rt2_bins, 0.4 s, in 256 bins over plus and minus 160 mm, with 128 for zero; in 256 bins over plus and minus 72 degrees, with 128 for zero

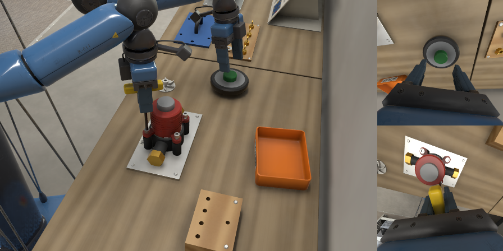R 376 101 151, 0 0 -100, 56 -83 0, 22. L 489 412 94, 21 -5 -98, 21 98 0, 66. Base. Camera 692 -474 711, -25 67 -70, 93 36 2

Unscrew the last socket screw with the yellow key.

0 128 128 132 128 128 78 255 128 128 128 128 128 128 76 128 128 128
